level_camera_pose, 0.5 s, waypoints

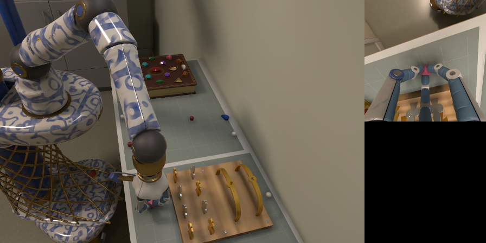R -38 695 353, 0 100 0, 55 0 83, 11, tips 0 -13 147, 12 7 147, -11 6 147. Base. Camera 711, 5 72 70, 100 -7 0
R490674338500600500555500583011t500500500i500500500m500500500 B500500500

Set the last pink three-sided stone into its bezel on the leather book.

R490661343501600500555500583000t500505498i493495496m507496496
